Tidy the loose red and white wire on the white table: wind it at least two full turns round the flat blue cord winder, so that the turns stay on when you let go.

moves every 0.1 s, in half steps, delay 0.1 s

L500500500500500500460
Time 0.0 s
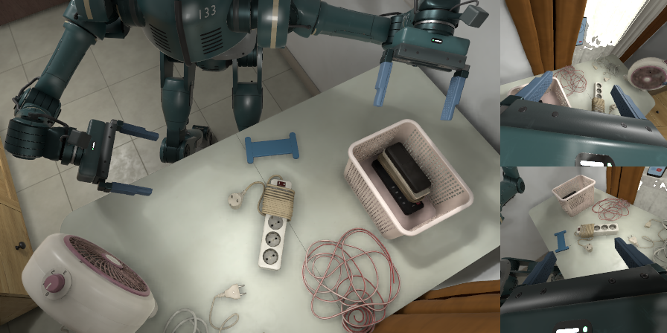C566 R453656321586551500500499400110e371677366 L572628331480550416402490518110e596666412

L495502486501502499460
L485504464506502497460
L477516441510504496460
L471528426511506495460
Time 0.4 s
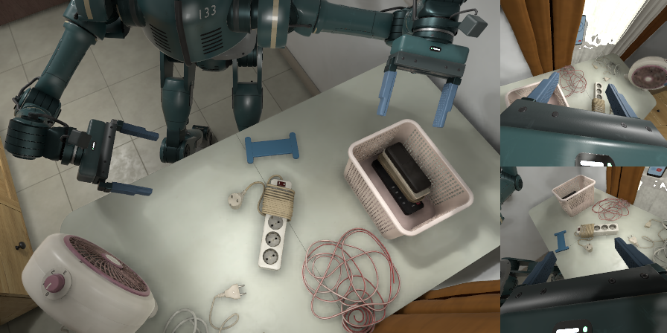C566 R453656321586551500500499400110e371677366 L569630323479554419402491519079e597658413

L468542417513506493460
L468554420513506493460
L469564424514508495460
L470572431514508495468
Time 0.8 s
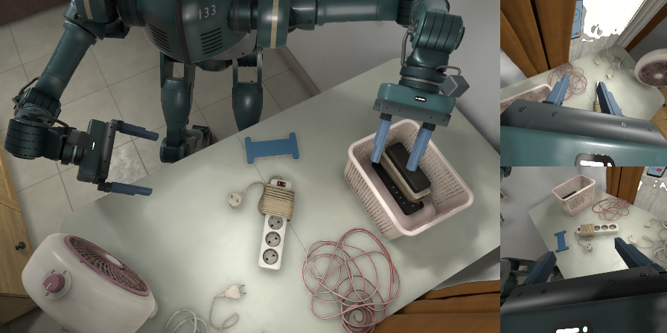C566 R453656321586551500500499400110e371677366 L563640308479563425403494522048e596644413

L473578437513506493500e477446458
L476582443513506493500e476458451
L477586447513508493500e474466447
L478588451514508492500e472476441
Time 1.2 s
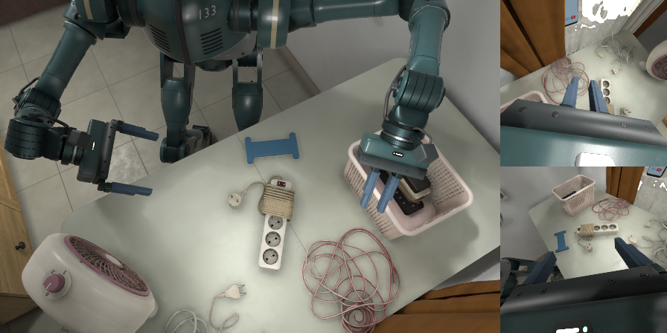C566 R453656321586551500500499400110e371677366 L558657294479571433404496527020e591630404

L481592454514506492500
L483596459514506495500
L487596466514506495500
L488598470513506493500
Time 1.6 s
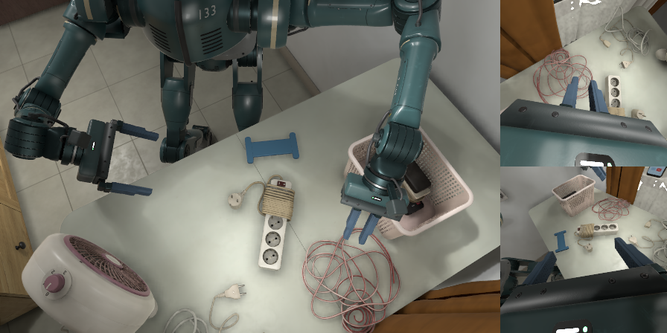C566 R453656321586551500500499400110e371677366 L554680284480581444405498532020e582626387

L489598471513508493500
L491598476513508493500
L495602480510504496500
L499602484
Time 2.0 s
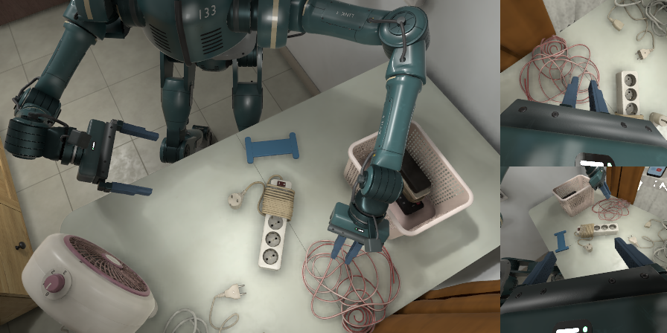C566 R453656321586551500500499400110e371677366 L552703279481586453407500537020e576632375

L502588490501500499500
L500564494e486518480
L500540497e489506488
Le494500494
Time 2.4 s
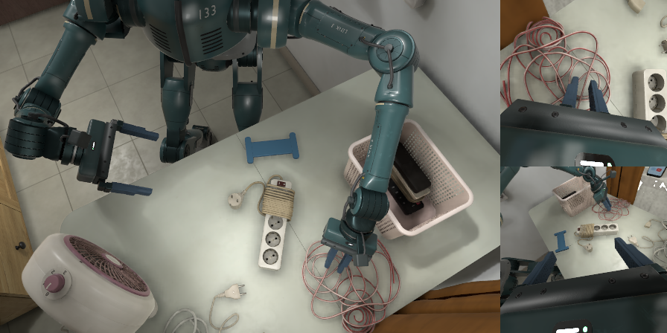C566 R453656321586551500500499400110e371677366 L552718277482587454407500537020e573637370

hold
hold
hold
L500502503
L500504506500502500500
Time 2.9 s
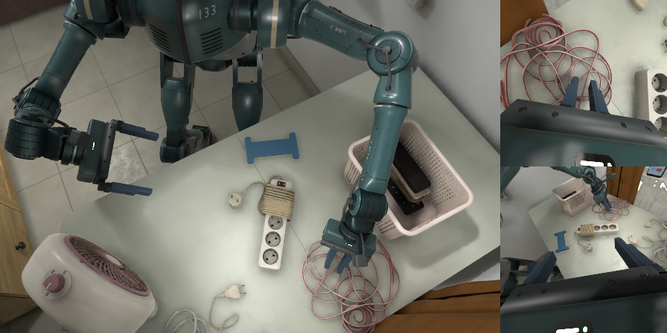C566 R453656321586551500500499400110e371677366 L552718277482587454407500537020e573637369

L500506508
L500508508500504500500
L500510506e500498503
L500512506500502500500e497496500
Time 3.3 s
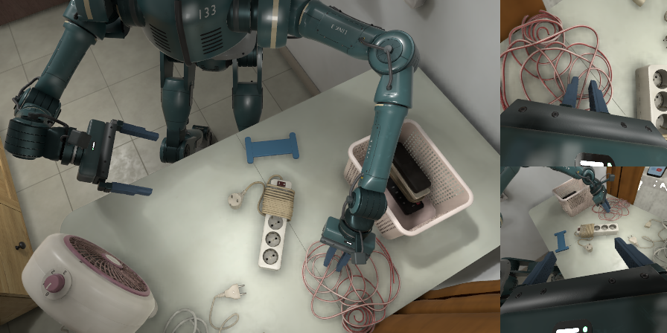C566 R453656321586551500500499400110e371677366 L552719279481587454408500539020e573637370

L498510504499504501500e499500499
L498510504e501504499
L500510503500502500500
L500510500
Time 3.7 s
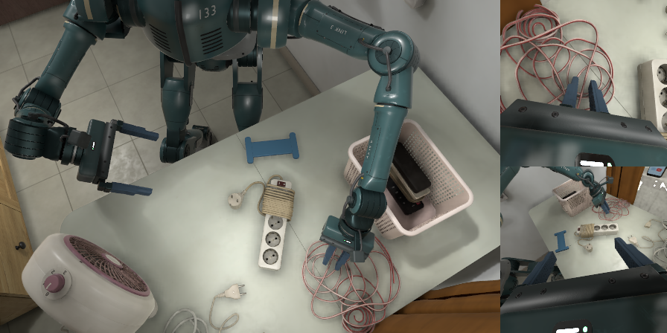C566 R453656321586551500500499400110e371677366 L552722280480586454409500540020e573637370

L500510500500502500500
L500512500
L501512501e494498497
L501512501e489494491
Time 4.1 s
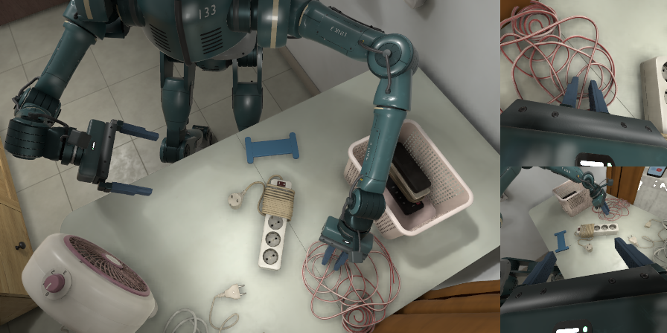C566 R453656321586551500500499400110e371677366 L552724280479586454409500542020e573638369

L500498500e501500501
Le507506504
hold
L499502501
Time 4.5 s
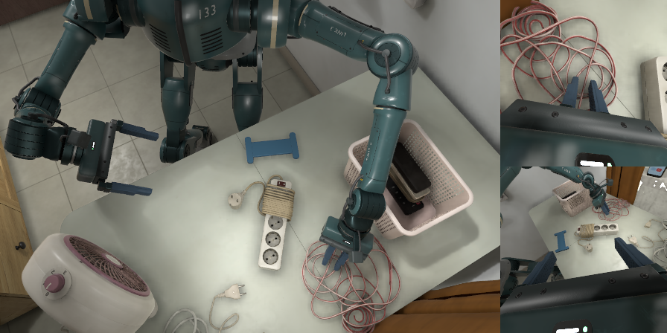C566 R453656321586551500500499400110e371677366 L552724280479586454409500542020e573638369

hold
hold
L500500500500500500480
hold
L500500500
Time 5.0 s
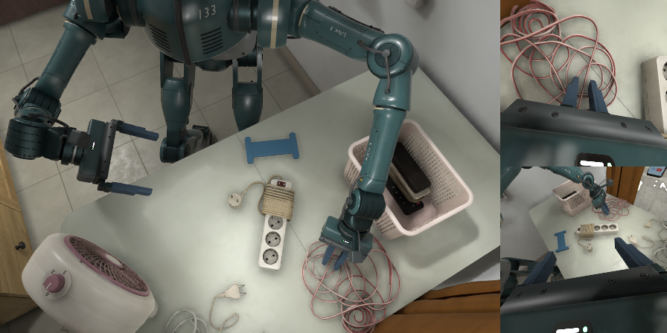C566 R453656321586551500500499400110e371677366 L552724280479586454409500542010e573638369

hold
hold
hold
hold
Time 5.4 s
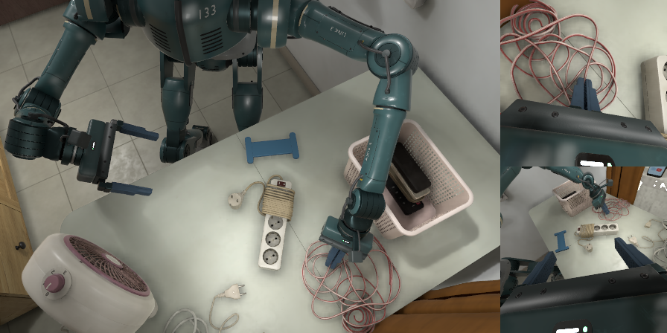C566 R453656321586551500500499400110e371677366 L552724280479586454409500542002e573638369

hold
R500496500 L500496500
R500482500e500482500 L500482500e499480499
R500466500e500464500 L500466500e499462499
R500458500e499458501 L500456500e499456499
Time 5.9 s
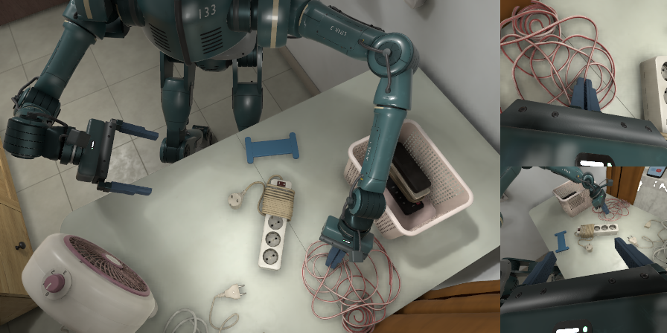C566 R453653321586551500500499400110e371673366 L552721280479586454409500542002e573634369

R500464500e499462501 L500462500e499460499
R500474500e499472501 L500474500e499472499
Le500488500
hold
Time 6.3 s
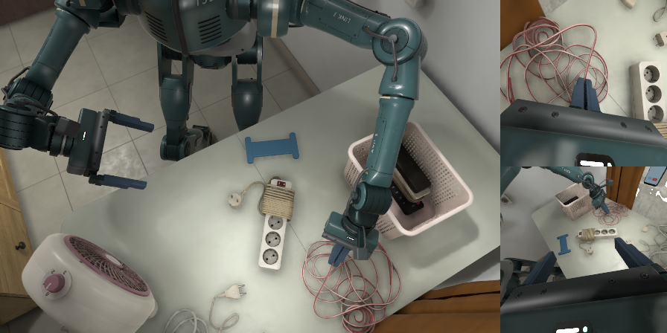C566 R453647321586551500500499400110e371667366 L552714280479586454409500542002e573628369

hold
hold
hold
R501512499501498499460 L496476501
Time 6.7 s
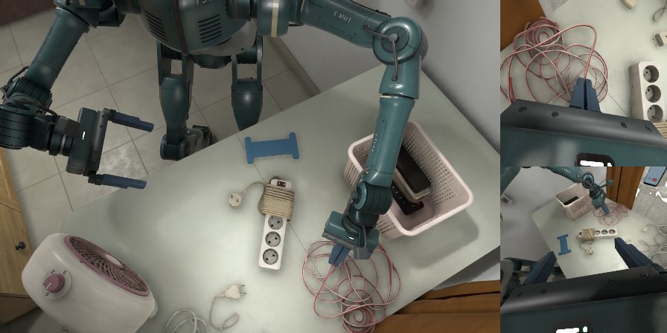C566 R453647321586551500500499400110e371667366 L552714280479586454409500542002e573628369

R504526496501496499460 L489448503
R507542496500496497460 L479422509500508500500
R510550493502496496460 L471408516499516501500
R513554493503494494460 L464404523498524504500
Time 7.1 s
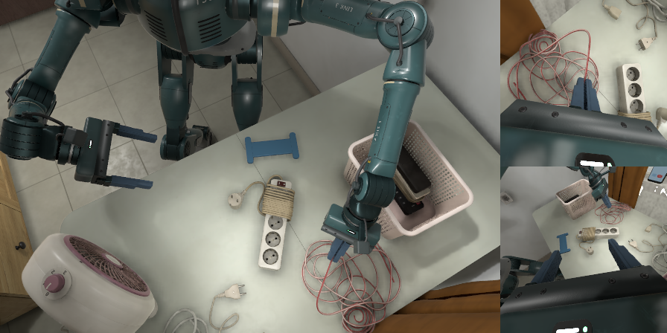C566 R455655320587549503504500400080e372672368 L548698282476586455412500547002e574619374

R513556493502494493461 L457406530497532506500
R513556493500496494500 L451412539497536506500
R513554493500496494500 L447416545497536506500
R516552493500498494500 L444424551497534506500
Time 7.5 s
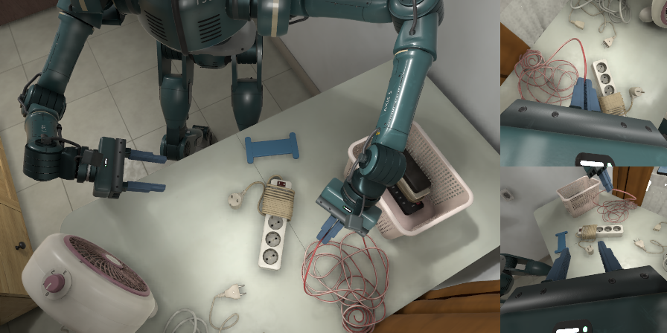C566 R458667318589545507508501400044e374679370 L537679290462584461426498567002e579615382

R517554495500498494500 L439430555496534504500
R519554493500498494500 L436438564496534504500e516498526
R520552492500498494500 L433446566497534506500
R523552495500500494500 L433454569497536506500
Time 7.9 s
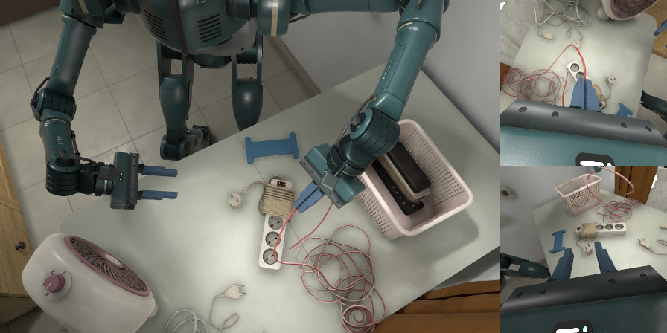C566 R461677317591541508509501400041e376684372 L525666302452582468443499582002e581614387

R524550496500500494500 L430460572497536506500
R527548496499500496500 L428466575497534506500
R533546496 L428472575498534504500
R531538498 L435482565498530504500
